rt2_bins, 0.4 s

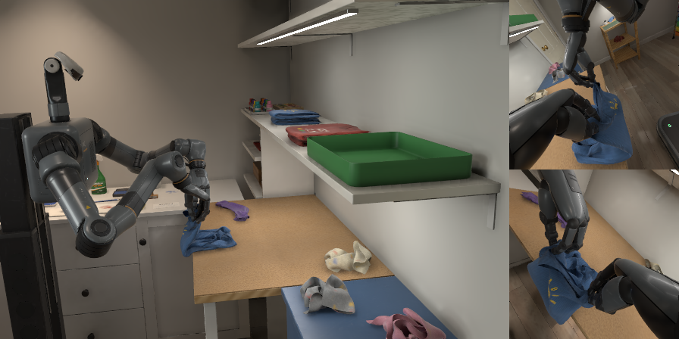R 470 -93 959, -16 2 -99, 94 30 -15, 0, tips 16 47 122, 24 57 124, 6 58 125, -13 51 121. L 475 53 960, -15 1 -99, -26 96 5, 1, tips 16 -51 121, 25 -66 125, 6 -70 123, -14 -63 121. Base. Camera 463 -1634 1463, 14 97 -22, 99 -15 -4

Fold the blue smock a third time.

0 147 130 119 131 169 130 255 128 128 128 128 128 128 128 128 128 128 128 128 147 130 118 131 169 130 255 128 128 128 128 128 128 128 128 128 128 128 128 128 128 128
